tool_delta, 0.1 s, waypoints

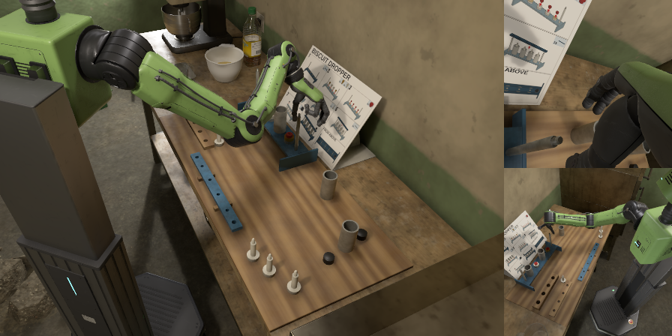R 179 751 1078, -8 98 -20, 97 3 -22, 63, tips 15 8 125, 24 85 125, 6 86 125, -10 40 66. Base. Camera 969, 0 66 75, 100 0 0

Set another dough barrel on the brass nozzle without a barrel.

R474523511497496510501t500500500i500500500m500500500r499500499 B500500500
